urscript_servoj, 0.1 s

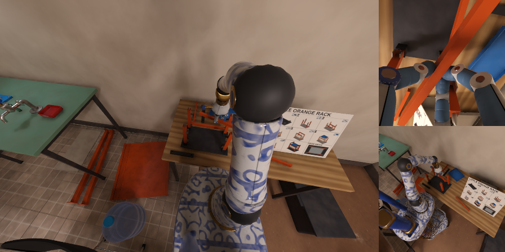R joints -26 19 -24 113 6 45 23, 489 21 983, 10 -5 -99, 91 -41 11, 4, tips 0 -17 145, 4 4 145, -6 4 144. Torso joints 541. Base. Camera 13 156 1556, 58 4 -81, 7 -100 0
servoj([-0.4484, 0.3248, -0.4273, 1.9658, 0.1050, 0.7849, 0.3974])
rq_move(247)
set_thumb([0.000, -0.017, 0.145])
set_index([0.004, 0.004, 0.145])
set_middle([-0.006, 0.004, 0.144])
set_torso([0.541])
set_base([0.000, 0.000, 0.0000])

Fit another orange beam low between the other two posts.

servoj([-0.4217, 0.3944, -0.3450, 2.0005, 0.1645, 0.7237, 0.2648])
rq_move(203)
set_thumb([0.000, 0.011, 0.128])
set_index([-0.026, -0.015, 0.115])
set_middle([0.024, -0.013, 0.116])
set_base([0.000, 0.000, 0.0001])
